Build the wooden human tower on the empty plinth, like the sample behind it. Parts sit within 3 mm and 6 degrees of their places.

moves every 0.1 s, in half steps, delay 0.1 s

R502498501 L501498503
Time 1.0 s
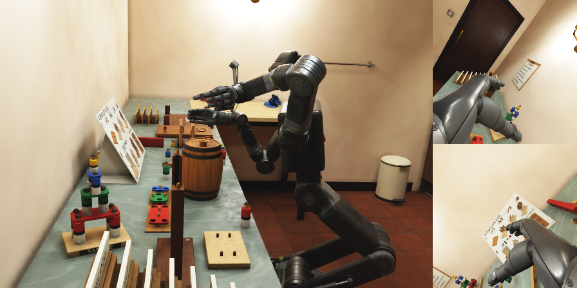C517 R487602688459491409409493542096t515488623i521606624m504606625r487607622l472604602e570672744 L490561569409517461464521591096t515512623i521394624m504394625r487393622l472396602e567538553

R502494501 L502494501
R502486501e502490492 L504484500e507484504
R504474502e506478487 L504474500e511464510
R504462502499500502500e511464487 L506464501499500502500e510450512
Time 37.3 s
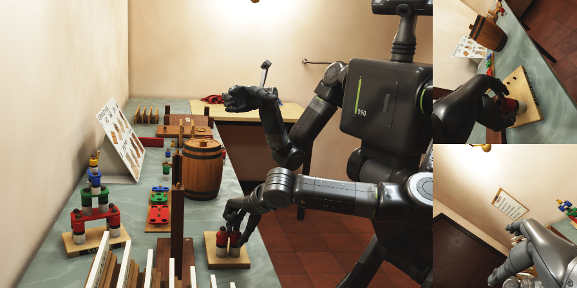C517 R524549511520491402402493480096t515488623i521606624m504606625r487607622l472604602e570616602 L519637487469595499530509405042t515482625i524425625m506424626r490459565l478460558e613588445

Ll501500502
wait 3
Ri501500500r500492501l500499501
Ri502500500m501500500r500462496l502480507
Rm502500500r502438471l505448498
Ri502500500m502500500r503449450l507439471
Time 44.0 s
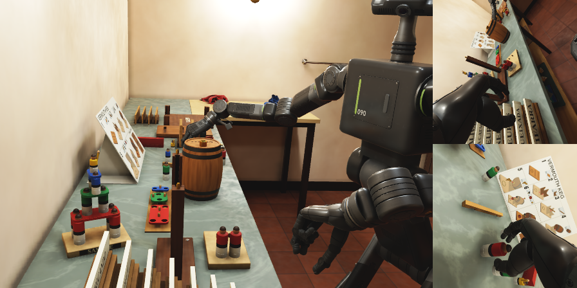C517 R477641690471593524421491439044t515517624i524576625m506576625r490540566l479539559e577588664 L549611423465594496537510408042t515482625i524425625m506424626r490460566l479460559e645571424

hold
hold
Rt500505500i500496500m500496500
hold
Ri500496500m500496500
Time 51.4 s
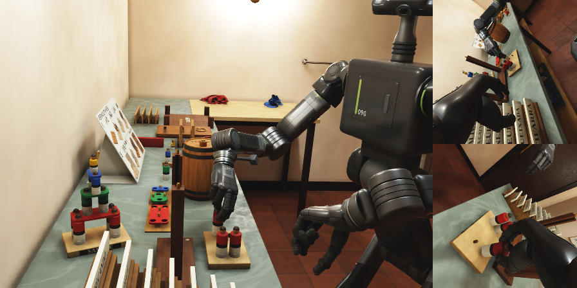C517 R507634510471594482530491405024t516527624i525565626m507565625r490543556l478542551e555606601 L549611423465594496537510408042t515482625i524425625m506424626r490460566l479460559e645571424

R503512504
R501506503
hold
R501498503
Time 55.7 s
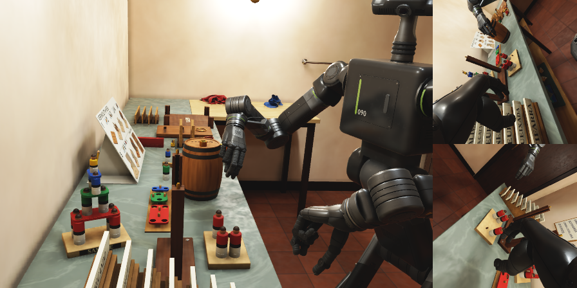C517 R515613546471595487516491402044t515517625i524576626m506576626r490540566l478539560e560604629 L549611423465594496537510408042t515482625i524425625m506424626r490460566l479460559e645571424

R520484605501512498500e547482585
R516486608501514498500e553476586
R515490605500516500500e561474584
R514494607500516500500e569476574
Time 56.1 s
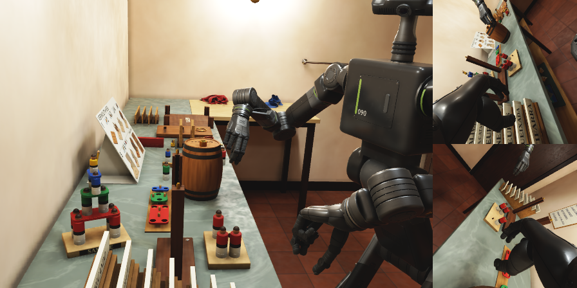C517 R518610569471595489506490401044t515517625i524576626m506576626r490540566l478539560e570600648 L549611423465594496537510408042t515482625i524425625m506424626r490460566l479460559e644571424

R512496606502516501500e574480563
R511498605502516501500e576486549
R508500606502518501500e579496534
R504504605502520501500
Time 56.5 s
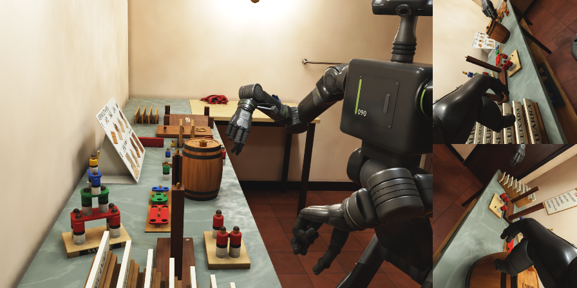C517 R521609592469595493494491401044t515517625i524576626m506576626r490540566l478539560e587596662 L549611423465594496537510408042t515482625i524425625m506424626r490460566l479460559e644571424

R503508608502520501500
R499512606502520501500
R496516607501522503500
R495518606501524503500
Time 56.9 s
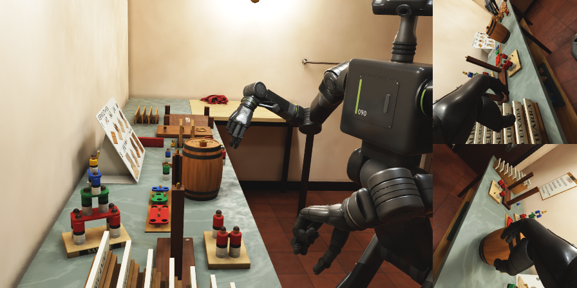C517 R522611615467594498480491403044t515517625i524576626m506576626r490540566l478539560e603597665 L549611423465594496537510408042t515482625i524425625m506424626r490460566l479460559e644571424

R493522606502524501500
R490524602502522501500
R487526603502524501500
R486526602503524499500
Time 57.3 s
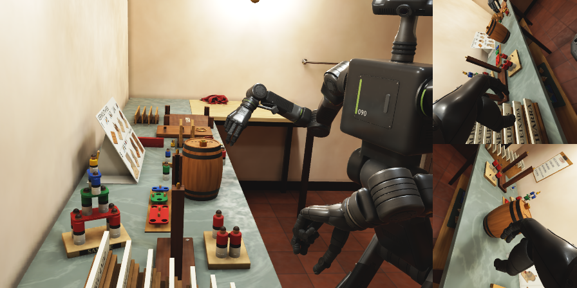C517 R520615638466594504464490407044t515517625i524576626m506576626r490540566l478539560e612599664 L550611423465594496537510408042t515482625i524425625m506424626r490460566l479460559e644571424

R484528601503524499500
R484528601502524501500
R483530599502524501500
R482530596502524501500
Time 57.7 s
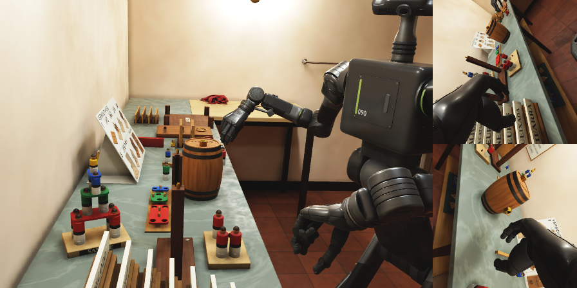C517 R517622661467594510447491415044t515517625i524576626m506576626r490540566l478539560e614599664 L549611423465594496537510408042t515482625i524425625m506424626r490460566l479460559e644571424

R483528590502522501500
R485524577501518498500
R487518558501514498500
R491512536502510501500
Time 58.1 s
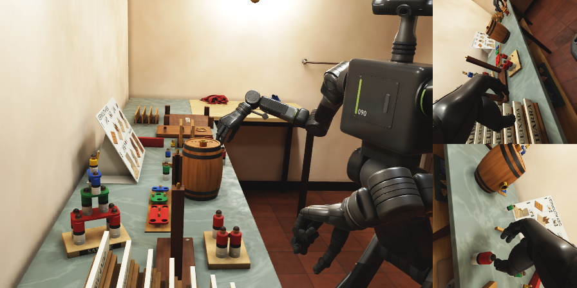C517 R514628679470594515435491424044t515517625i524576626m506576626r490540566l478539560e611598665 L549611423465594496537510408042t515482625i524425625m506424626r490460566l479460559e644571424

R495504515502506501500
hold
hold
hold
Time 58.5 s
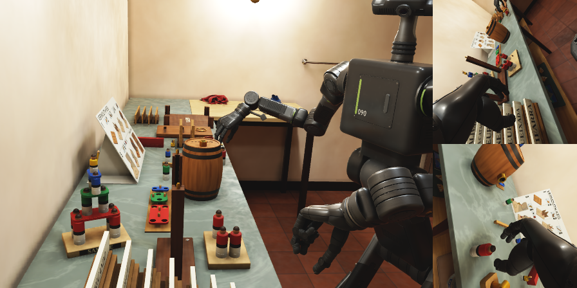C517 R513629683470594517433492427044t515517625i524576626m506576626r490540566l478539560e610598665 L549611423465594496537510408042t515482625i524425625m506424626r490460566l479460559e644571424

hold
hold
R500500496
R498498495
hold
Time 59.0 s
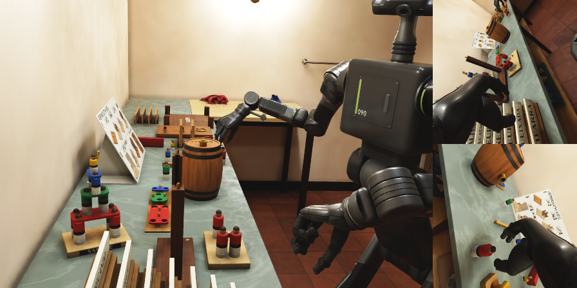C517 R513629682470594517433492427044t515517625i524576626m506576626r490540566l478539560e610598665 L549611423465594496537510408042t515482625i524425625m506424626r490460566l479460559e644571424

R499498497
hold
R500502500
R500516500
R503536499
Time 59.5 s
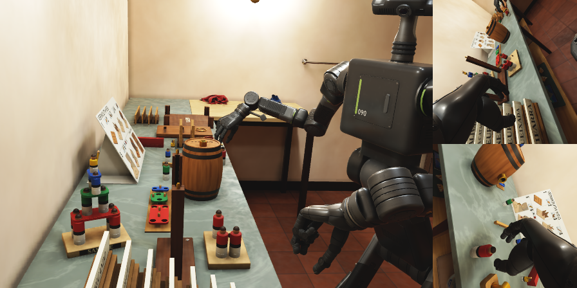C517 R513630682470594517433492427044t515517625i524576626m506576626r490540566l478539560e610598665 L549611423465594496537510408042t515482625i524425625m506424626r490460566l479460559e644571424

R504544497
R501540498
R500534500
R500530500
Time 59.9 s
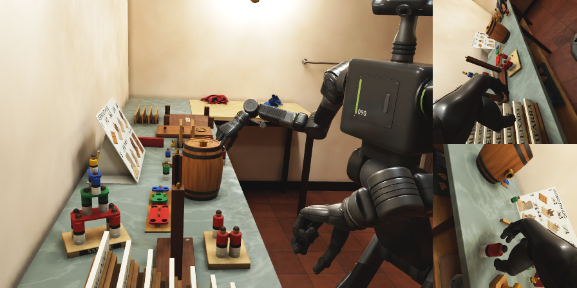C517 R513639682470594517433492427044t515517625i524576626m506576626r490540566l478539560e610601663 L549611423465594496537510408042t515482625i524425625m506424626r490460566l479460559e644571424

R499518497
hold
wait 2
Rt500506500i500494500m500494500
R500500500
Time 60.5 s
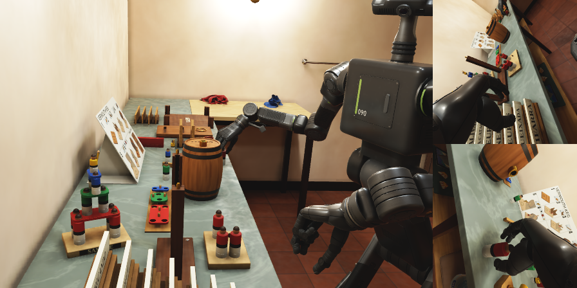C517 R513642682470594517433492427044t515517625i524576626m506576626r490540566l478539560e610602661 L549611423465594496537510408042t515482625i524425625m506424626r490460566l479460559e644571424

Rt500506500i500493500m500494500
R500498500t500506500i500493500m500494500
Rt500505500i500493500m500494500
Rt500506499i500493499m500494499
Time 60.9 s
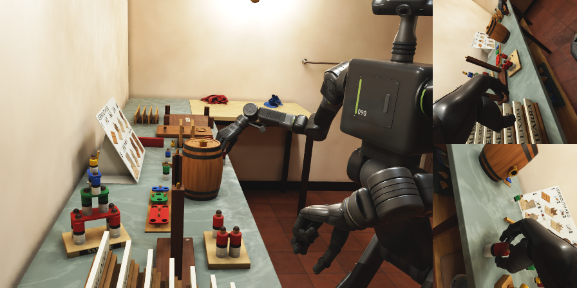C517 R513642682470594517433492427029t515524625i524568626m506568626r490540566l478539560e610602661 L549611423465594496537510408042t515482625i524425625m506424626r490460566l479460559e644571424

Rt500502499i500497499m500498499
Rt501508498i499496499m500497499l501500499
Rt501513497i499495498m500496498r500500497l501500497
Rt501516496i499493498m500494498
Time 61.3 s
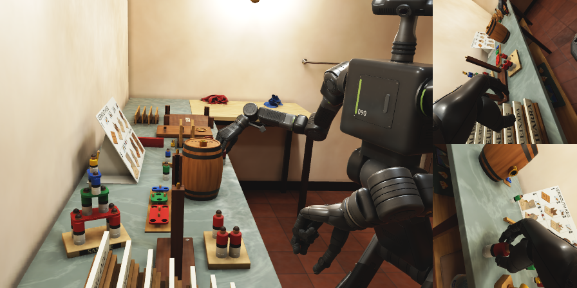C517 R513642682470594517433492427025t515525625i524564626m506565626r490540566l479539560e610602661 L549611423465594496537510408042t515482625i524425625m506424626r490460566l479460559e644571424

Rr500500497l501500497
Rr500500497l501500497
Rt502514497
Rr500500497l500500498
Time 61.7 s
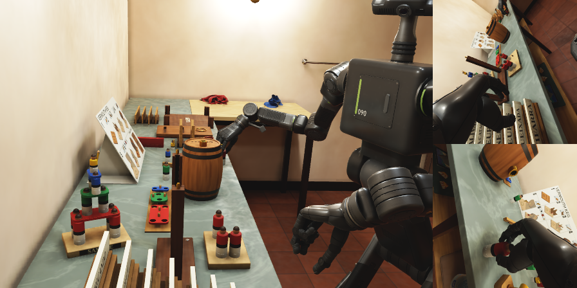C517 R513642682470594517433492427023t515527624i524565626m506565625r491540562l480539556e610602661 L549611423465594496537510408042t515482625i524425625m506424626r490460566l479460559e644571424

hold
R501490498r499500497l500500498
R501476498
R501466489500498500500
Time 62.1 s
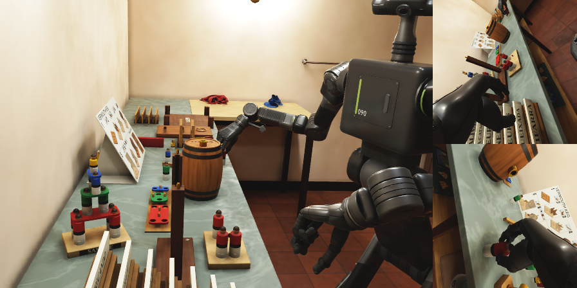C517 R513641682470594517433492427023t515527625i524565626m506565625r491540559l479539553e610602662 L549611423465594496537510408042t515482625i524425625m506424626r490460566l479460559e644571424

R506464470500494500500i498492498r500501499l500501499
R512470444500492500500
R519478416500488500500
R521484399498484499500i499492498r500502499l500501499
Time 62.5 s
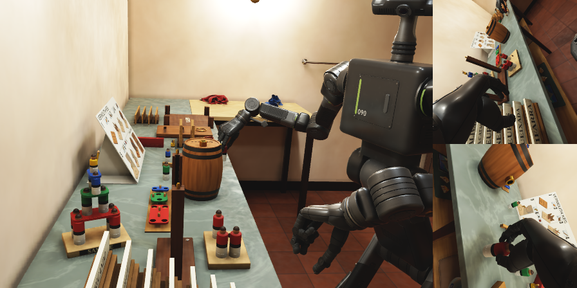C517 R514635676469594516435492424023t515527625i524565626m506565625r490540557l479540552e613601662 L549611423465594496537510408042t515482625i524425625m506424626r490460566l479460559e644571424

R520486396498484499500
R520488396500484500500
R521488394500484500500
R520486396498484499500
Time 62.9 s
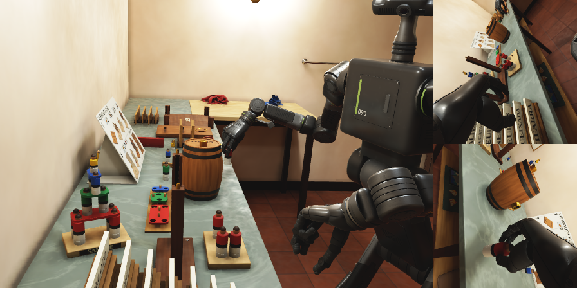C517 R519632653468594512445492417023t515527625i524565626m506565625r490542556l478541551e619604659 L550611423465594496537510408042t515482625i524425625m506424626r490460566l479460559e644571424

R519488398498482499500
R517488397500482500500
R515490396500482500500e490514484
R513490395497482501500e484518483
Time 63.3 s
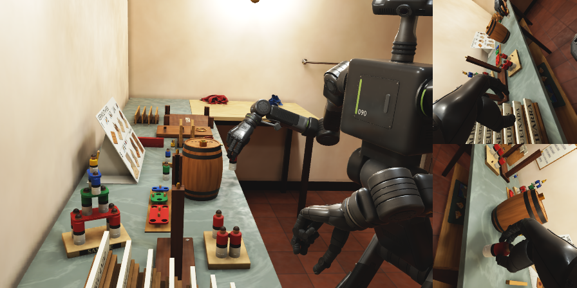C517 R523629630467594509455492411023t515527625i524565626m506565625r490542556l478541551e620606657 L550611423465594496537510408042t515482625i524425625m506424626r490460566l479460559e644571424

R513492397497482501500e478516485
R511492396498482499500e469514485
R506494396497480501500e460514482
R502496396497480501500e453518477
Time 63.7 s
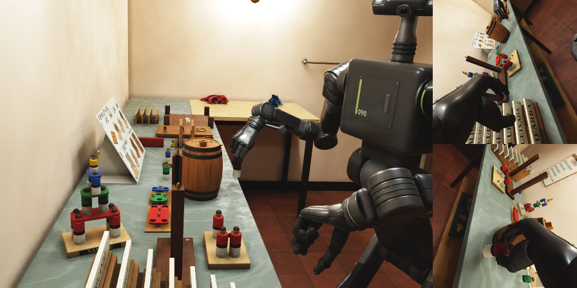C517 R526628607466594503468492406023t515527625i524565626m506565625r490542556l478541551e615609653 L550611423465594496537510408042t515482625i524425625m506424626r490460566l479460559e644571424

R498498394497480501500e445520471
R496498395497480501500e439520466
R494498395497478501500e436520458
R491498395497478501500e434520448
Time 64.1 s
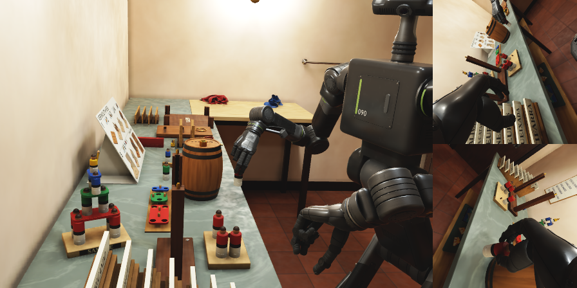C517 R525627584465594497483490402023t515527625i524565626m506565625r490542556l478541551e603613647 L549611423465594496537510408042t515482625i524425625m506424626r490460566l479460559e644571424

R490498397500480500500e435516441
R490500397500480500500e435514437
R488498396498480499500e438512432
R490498397498480499500e442508427
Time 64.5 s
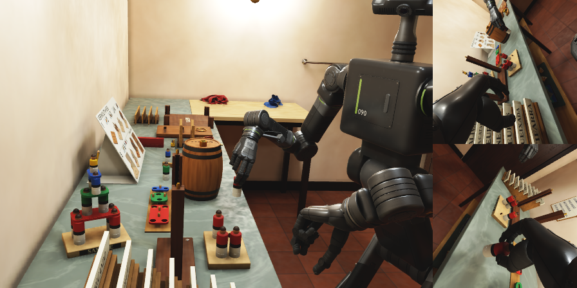C517 R523627560466594492498491400023t515527625i524565626m506565625r490542556l478541551e589617635 L549611423465594496537510408042t515482625i524425625m506424626r490460566l479460559e644571424

R490496397498480499500e444502424
R490496397498480499500e447498421
R488498396500480500500e451494418
R489496399500480500500e456488418
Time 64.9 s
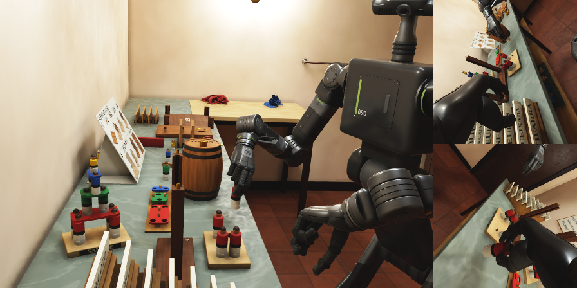C517 R521627537469594487513490401023t515527625i524565626m506565625r490542556l478541551e576618618 L549611423465594496537510408042t515482625i524425625m506424626r490460566l479460559e644571424

R491496404500482500500
R493496419498484499500
R494496439498488499500e464478465
R498496463500492500500e469480487
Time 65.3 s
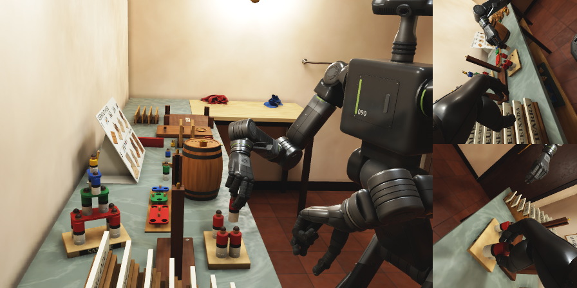C517 R518627516471594483527491404023t515527625i524565626m506565625r490542556l478541551e567614601 L549612422465594496537510408042t515482625i524425625m506424626r490460566l479460559e645571424

Re484488497
R500498500
R501498503497500501500
hold
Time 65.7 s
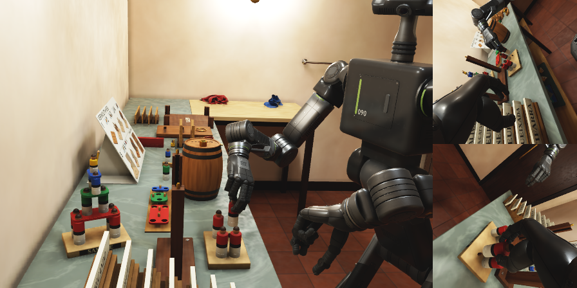C517 R518627511472594483530491405023t515527625i524565626m506565625r490542556l478541551e563611600 L549611423465594496537510408042t515482625i524425625m506424626r490460566l479460559e645571424

hold
hold
hold
R502496505
R501496507
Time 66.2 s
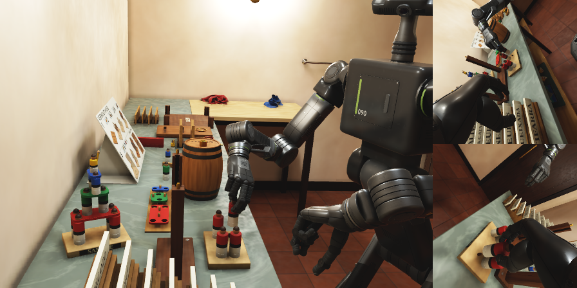C517 R518627511472594482530491405023t515527625i524565626m506565625r490542556l478541551e563612600 L549612423465594496537510408042t515482625i524425625m506424626r490460566l479460559e645571424

hold
hold
hold
R497508501501500498500
R493518501
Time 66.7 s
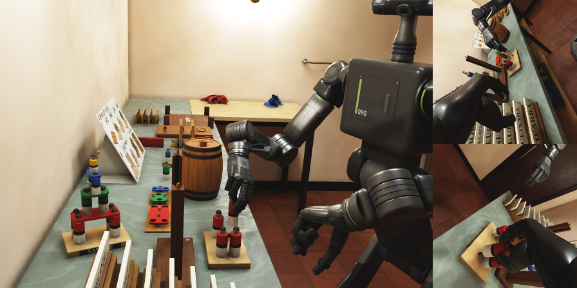C517 R518627511472594482530491405023t515527625i524565626m506565625r490542556l478541551e563612600 L549611423465594496537510408042t515482625i524425625m506424626r490460566l479460559e645571424

R491522500503500499500
R496522500503500499500
R497518501
R501514503
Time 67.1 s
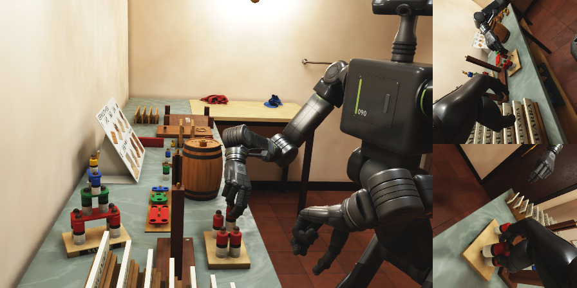C517 R516632511473595483530492405023t515527625i524565626m506565625r490542556l478541551e563612599 L549611423465594496537510408042t515482625i524425625m506424626r490460566l479460559e645571424

R501512503
R501512503
R501512503
R501510503
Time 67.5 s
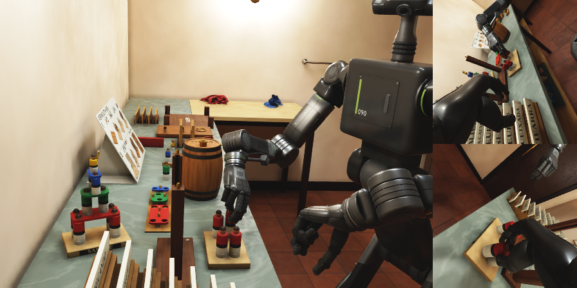C517 R516635511473595483530492405023t515527625i524565626m506565625r490542556l478541551e564612600 L549611423465594496537510408042t515482625i524425625m506424626r490460566l479460559e645571424

R501506503
hold
hold
hold
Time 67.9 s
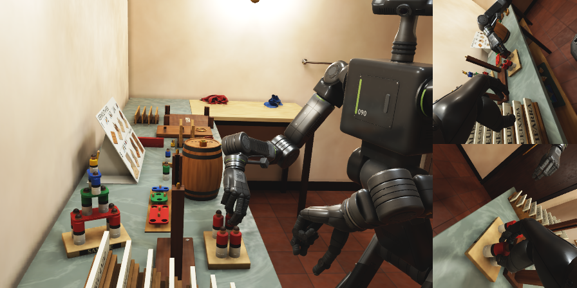C517 R516637511473595483530492405023t515527625i524565626m506565625r490542556l478541551e564612600 L549611423465594496537510408042t515482625i524425625m506424626r490460566l479460559e645571424

Rt501507499i499496499m500497499
Rt500501500i500499500m500499500
Rt500499500i500501500m500501500
Rt500499500i500502500m500502500
Rt500498500i500503500m500503500
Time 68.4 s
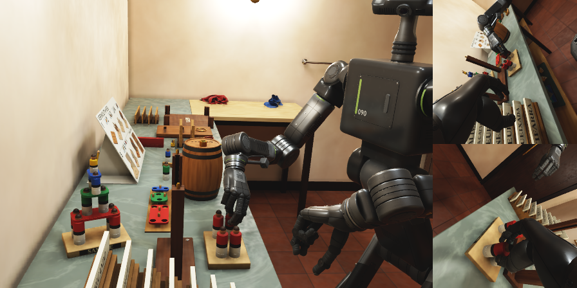C517 R516637511473595483530492405026t515525625i524565626m506566626r490542556l478541551e564613600 L549611423465594496537510408042t515482625i524425625m506424626r490460566l479460559e645571424

Rt500498500i500503500m500503500
Rt500493500i500508500m500508500r500499504l500500502
Ri500508500l500499503
Rt500496499r500497504l501498506
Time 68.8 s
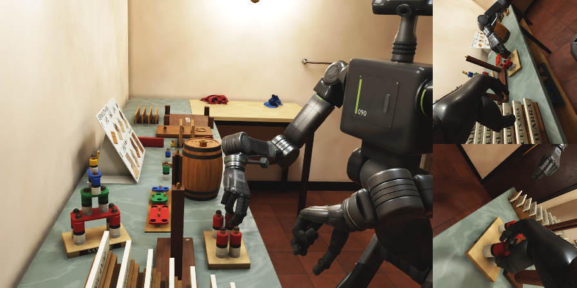C517 R516637511473595483530492405034t515522625i524570626m506570626r490542557l478541551e564612600 L549611423465594496537510408042t515482625i524425625m506424626r490460566l479460559e645571424

Ri500502499r500499505
Rl500500503
Rr500501503l500500502
Rr500500502l500500502
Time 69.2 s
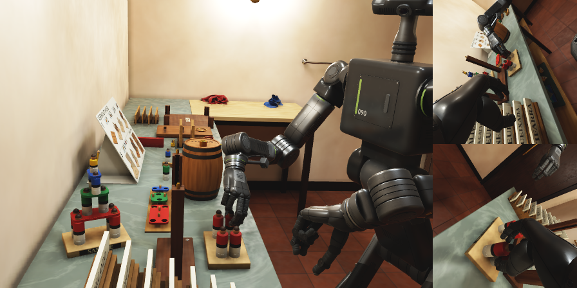C517 R516637511473595483530492405043t515518624i524576625m506575626r490540563l479539557e564612600 L549611423465594496537510408042t515482625i524425625m506424626r490460566l479460559e645571424

hold
Rr500500501
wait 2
R502482501t500494500i500506500m500506499
R501464503t500489500i500511500m500512499
R497448505500504500500t500486501i500514501m500515500
